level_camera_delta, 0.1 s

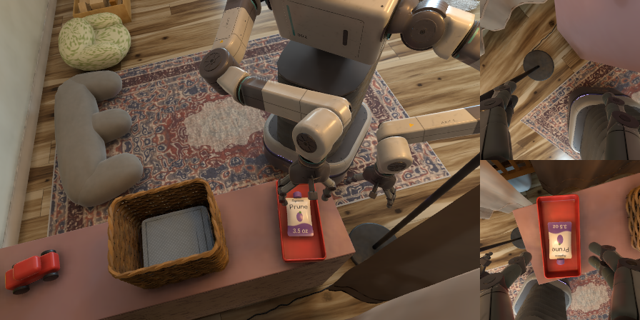R 107 725 311, -2 99 -16, -100 -2 -1, 87, tips 0 -53 146, 12 51 147, -12 52 146. L 352 943 415, 0 100 0, -85 0 53, 126, tips 0 75 145, 12 -74 147, -12 -74 147. Camera 1505, -7 86 51, 100 8 0

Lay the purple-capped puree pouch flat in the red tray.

R499497500500500500499t500500500i500501500m500500500 L500500500
